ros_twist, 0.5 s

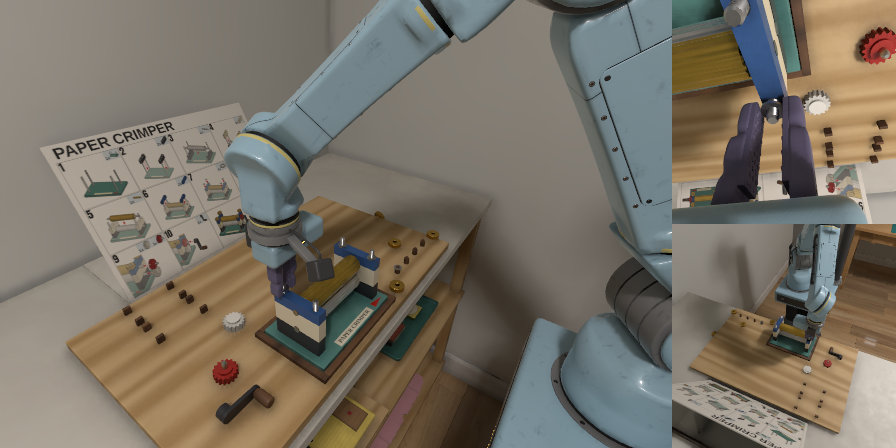R 499 206 931, 0 0 -100, -1 100 0, 15. Camera 207 479 1277, 50 -69 -52, -81 -59 2

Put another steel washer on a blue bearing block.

twist: {linear: {x: 0.000, y: 0.000, z: -0.006}, angular: {x: 0.00, y: 0.00, z: 0.00}}
gripper: {position: 0.028}
